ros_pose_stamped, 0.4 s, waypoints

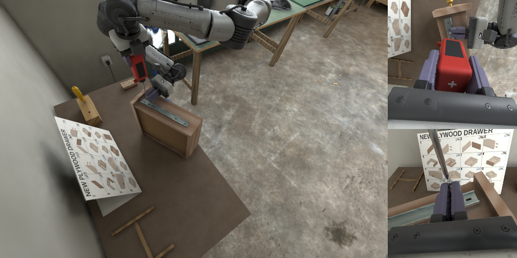R 545 -66 1096, 92 -33 -20, -33 -94 3, 3. L 570 -70 1314, -15 -16 -98, -88 48 5, 42. Base. Camera 976 299 1700, -50 -17 -85, -39 92 5
right_pose: {position: {x: 0.5454, y: -0.0661, z: 1.0961}, orientation: {x: 0.765, y: -0.123, z: 0.622, w: 0.117}}
right_gripper: {position: 0.0033}
left_pose: {position: {x: 0.5699, y: -0.0701, z: 1.3141}, orientation: {x: 0.510, y: -0.853, z: 0.031, w: 0.104}}
left_gripper: {position: 0.0419}
base: {forward: 0.0000, left: 0.0000, turn_left: 0.000}

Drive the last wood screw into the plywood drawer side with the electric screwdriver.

right_pose: {position: {x: 0.5456, y: -0.0661, z: 1.0962}, orientation: {x: 0.765, y: -0.123, z: 0.622, w: 0.117}}
right_gripper: {position: 0.0045}
left_pose: {position: {x: 0.5818, y: -0.0757, z: 1.3146}, orientation: {x: 0.321, y: -0.937, z: -0.003, w: 0.137}}
left_gripper: {position: 0.0321}
